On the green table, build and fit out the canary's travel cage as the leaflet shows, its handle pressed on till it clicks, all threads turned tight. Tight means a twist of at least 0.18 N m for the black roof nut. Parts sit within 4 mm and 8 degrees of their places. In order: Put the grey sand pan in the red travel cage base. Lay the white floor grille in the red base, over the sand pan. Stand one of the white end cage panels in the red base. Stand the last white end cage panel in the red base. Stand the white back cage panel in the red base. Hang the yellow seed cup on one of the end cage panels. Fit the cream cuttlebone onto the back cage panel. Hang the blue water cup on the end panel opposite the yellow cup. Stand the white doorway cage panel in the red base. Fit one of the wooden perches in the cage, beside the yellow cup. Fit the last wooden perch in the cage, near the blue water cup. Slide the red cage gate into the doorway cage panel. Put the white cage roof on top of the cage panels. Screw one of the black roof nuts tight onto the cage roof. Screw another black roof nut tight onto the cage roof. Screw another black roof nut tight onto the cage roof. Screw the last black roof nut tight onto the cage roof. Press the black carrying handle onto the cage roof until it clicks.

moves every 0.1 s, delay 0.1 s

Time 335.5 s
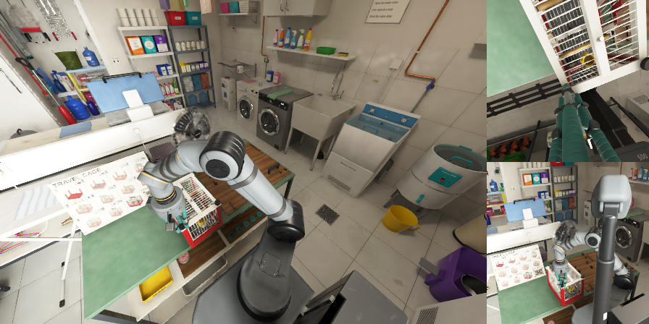C542 R434658327500600500557500582023e486558317

R501499500500556500500
R501499500500555500500
R501499500500555500500
R501499500500556500500e502507497
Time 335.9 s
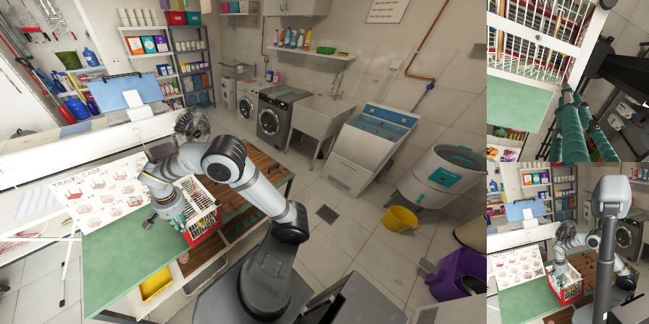C542 R434658327500600500599500513023e486560316

R501499500500556500500
R501499500500556500500
R501499500500556500500
R501499500500556500500
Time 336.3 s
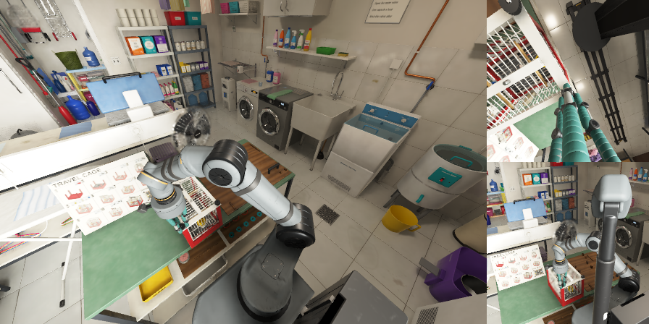C542 R434659327500600500576500435023e487562315

R501499499500556500500
R500499499500555500500e501507497
R500499499500552500500
R500499499500532500500
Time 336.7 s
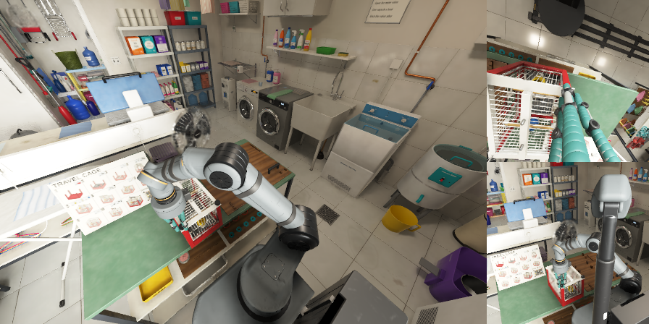C542 R434658327500600500502500400023e488564314

R500499500500511500500
R500499500500502500500
hold
R500499500500500500510
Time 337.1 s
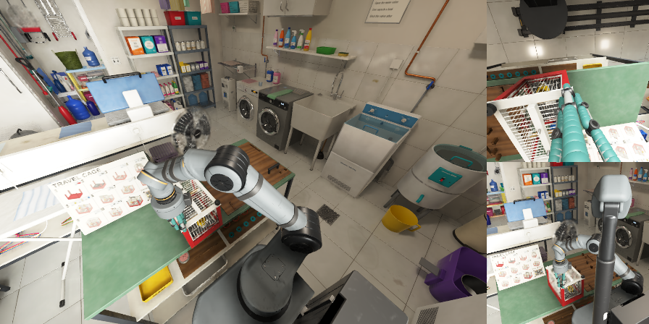C542 R434658327500600500473500404023e488565314

R500499500500500500508
R500499499
hold
R500500500500496500500
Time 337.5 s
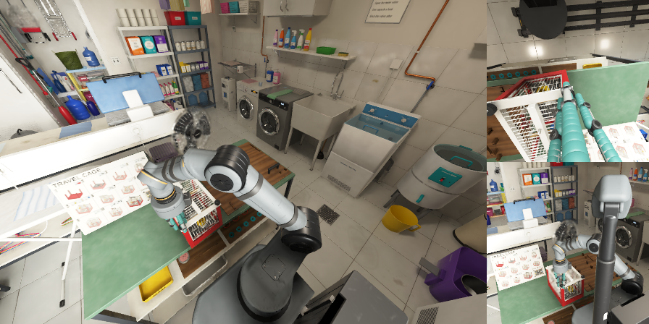C542 R434658327500600500473500404031e488565314

R500500500500478500500
R500500500500459500500
R500500500500450500500
R500500501500448500500
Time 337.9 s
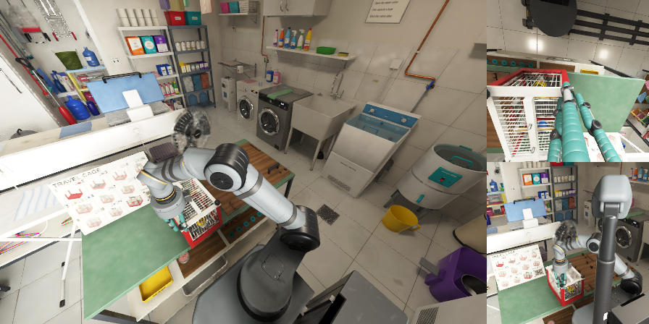C542 R434658327500600500505500400031e487564314

R500500500500448500500e499498501
R500501500500448500500
R501500500500449500500
R500500500500449500500
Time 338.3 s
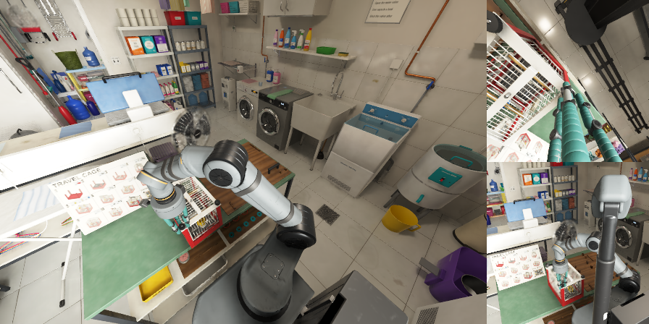C542 R434658327500600500574500433031e487562315

R500500500500448500500
R500500500500448500500
R500499500500448500500
R500500500500448500500e499498501
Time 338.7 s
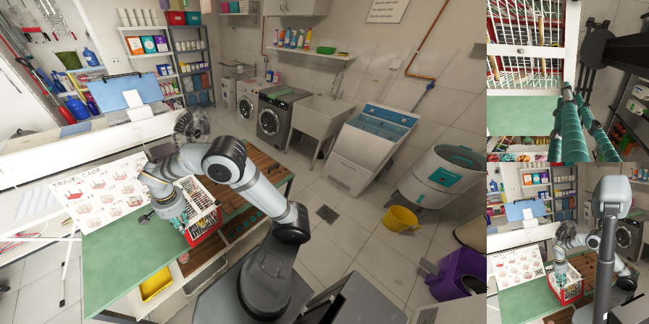C542 R434658327500600500600500504031e486560316

R500500500500449500500
R500500500500449500500
R500500500500448499500
R500500500500448499500
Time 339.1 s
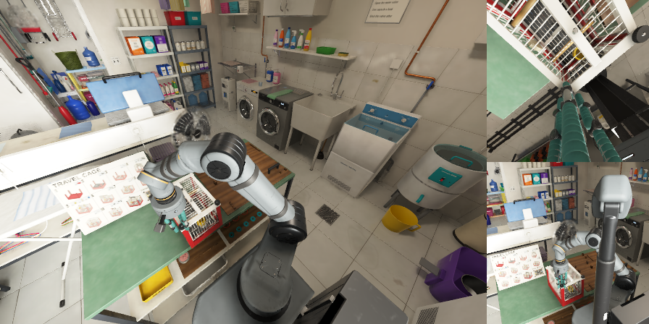C542 R434658327499600500569500573031e486558317

R500500500500448500500e498498501
R500500500500448500500
R500500500500449500500
R500500500500448500500
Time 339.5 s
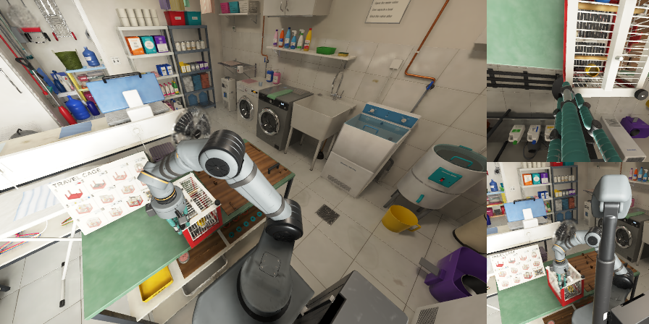C542 R434658327500600500497500600031e485557317

R500500500500448499500e499500500
R500500500500448500500
R500500500500449500500
R500500500500452500500
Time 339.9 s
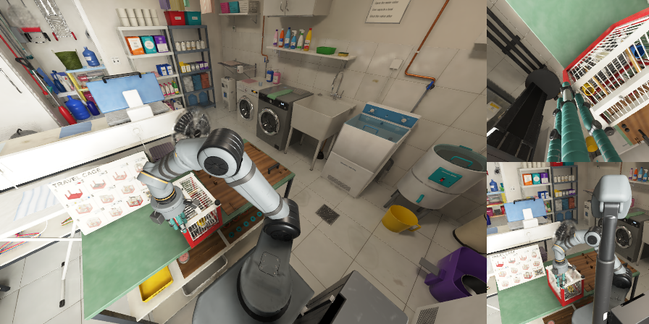C542 R434658327500600500427500569031e485556318

R500500500500470500500
R500500500500490500500
hold
hold
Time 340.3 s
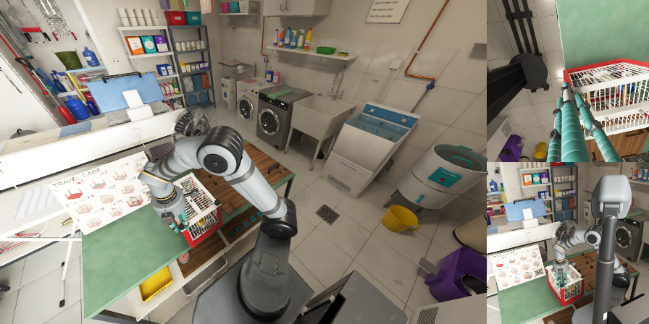C542 R434658327500600500404500529031e484555318

hold
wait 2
R500501500
hold
hold
